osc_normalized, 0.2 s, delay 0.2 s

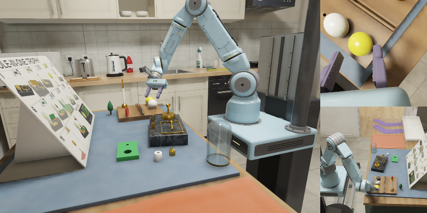R 466 -180 71, 51 51 -70, 70 -71 -1, 52. Base. Camera 669 757 279, -26 -93 -27, -96 28 -4

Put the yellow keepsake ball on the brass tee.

[0.020, 0.043, -0.044, 0.000, 0.000, 0.000, -0.44, 0.000, 0.000, 0.000]
